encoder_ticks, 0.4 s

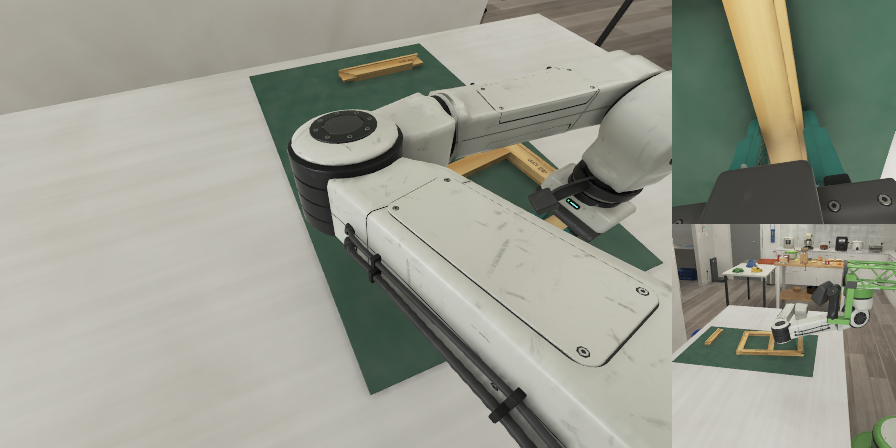R joints -21 77 93 117 -77 -93 -14, 622 -229 18, 0 0 -100, -99 -15 0, 36. Torso joints 433. Base. Camera 508 171 427, 52 -19 -83, -34 -94 0
1805,2920,3105,3375,1175,988,1888,36,433,0,0,2048

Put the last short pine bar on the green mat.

1803,2926,3111,3372,1171,996,1891,62,434,0,0,2048
